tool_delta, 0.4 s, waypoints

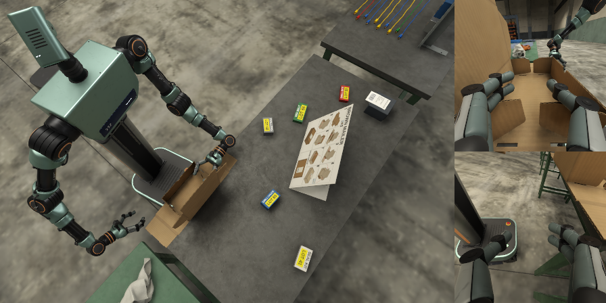R -556 1325 218, 57 48 67, 81 -20 -55, 59, tips 0 -39 146, 12 37 147, -12 37 147. L -206 1205 398, -60 7 -80, -79 11 60, 53, tips 0 36 146, 12 -34 146, -12 -34 147. Base. Camera 2093, -5 91 40, 100 6 0

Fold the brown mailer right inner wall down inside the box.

R478538503501500498501t500500500i500501500m500501500 L498502501500500499498t500499500i500500500m500502500 B500500500
